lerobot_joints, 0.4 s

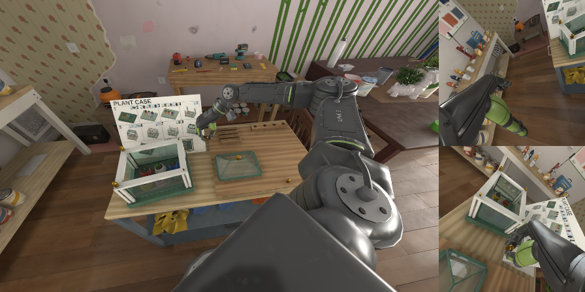R joints 95 69 -106 96 115 -49 -42, 481 -298 171, -1 -1 -100, 53 85 -1, 7, tips 15 36 124, 24 58 125, 6 58 125, -10 42 60, -21 40 54. L joints 69 124 -49 132 105 -63 15, 278 425 345, 0 0 -100, -100 0 0, 96, tips 15 12 123, 21 -106 124, 4 -106 125, -13 -107 122, -28 -104 102. Torso joints 458. Base. Head -39 48. Camera 82 -50 626, 53 -42 -74, -63 -78 0
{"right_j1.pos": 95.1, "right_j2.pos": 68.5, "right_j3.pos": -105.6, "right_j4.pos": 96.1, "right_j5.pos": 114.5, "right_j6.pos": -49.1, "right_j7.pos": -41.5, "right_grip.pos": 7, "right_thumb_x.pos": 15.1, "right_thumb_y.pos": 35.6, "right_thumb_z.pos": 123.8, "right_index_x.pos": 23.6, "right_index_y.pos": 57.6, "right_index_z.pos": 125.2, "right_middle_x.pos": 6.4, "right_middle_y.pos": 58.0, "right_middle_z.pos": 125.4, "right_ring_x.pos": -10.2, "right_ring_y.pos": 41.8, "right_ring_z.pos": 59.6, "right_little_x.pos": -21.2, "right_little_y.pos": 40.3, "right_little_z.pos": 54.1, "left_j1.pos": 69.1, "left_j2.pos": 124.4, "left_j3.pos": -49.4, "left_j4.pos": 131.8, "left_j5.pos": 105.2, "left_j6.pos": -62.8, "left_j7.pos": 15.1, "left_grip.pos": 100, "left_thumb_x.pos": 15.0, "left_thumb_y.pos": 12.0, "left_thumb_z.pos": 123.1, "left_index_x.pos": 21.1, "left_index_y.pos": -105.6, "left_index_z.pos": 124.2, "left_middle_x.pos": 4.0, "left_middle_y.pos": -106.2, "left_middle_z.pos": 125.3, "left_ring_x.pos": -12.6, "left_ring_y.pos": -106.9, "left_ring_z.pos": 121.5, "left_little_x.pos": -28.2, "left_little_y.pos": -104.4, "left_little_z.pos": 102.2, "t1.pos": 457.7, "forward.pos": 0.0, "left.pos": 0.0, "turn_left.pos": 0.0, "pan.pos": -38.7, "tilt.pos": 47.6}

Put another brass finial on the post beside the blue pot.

{"right_j1.pos": 97.6, "right_j2.pos": 54.5, "right_j3.pos": -106.2, "right_j4.pos": 90.3, "right_j5.pos": 110.3, "right_j6.pos": -46.0, "right_j7.pos": -26.5, "right_grip.pos": 0, "right_thumb_x.pos": 15.3, "right_thumb_y.pos": 40.2, "right_thumb_z.pos": 122.4, "right_index_x.pos": 23.0, "right_index_y.pos": 55.0, "right_index_z.pos": 124.4, "right_middle_x.pos": 6.3, "right_middle_y.pos": 56.2, "right_middle_z.pos": 124.6, "right_ring_x.pos": -10.4, "right_ring_y.pos": 42.0, "right_ring_z.pos": 59.3, "right_little_x.pos": -20.7, "right_little_y.pos": 40.2, "right_little_z.pos": 54.0, "left_j1.pos": 69.1, "left_j2.pos": 124.4, "left_j3.pos": -49.4, "left_j4.pos": 131.8, "left_j5.pos": 105.2, "left_j6.pos": -62.8, "left_j7.pos": 15.1, "left_grip.pos": 100, "left_thumb_x.pos": 15.0, "left_thumb_y.pos": 12.0, "left_thumb_z.pos": 123.1, "left_index_x.pos": 21.1, "left_index_y.pos": -105.6, "left_index_z.pos": 124.2, "left_middle_x.pos": 4.0, "left_middle_y.pos": -106.2, "left_middle_z.pos": 125.3, "left_ring_x.pos": -12.6, "left_ring_y.pos": -106.9, "left_ring_z.pos": 121.5, "left_little_x.pos": -28.2, "left_little_y.pos": -104.4, "left_little_z.pos": 102.2, "t1.pos": 457.5, "forward.pos": 0.0, "left.pos": 0.0, "turn_left.pos": 0.0, "pan.pos": -38.7, "tilt.pos": 47.6}
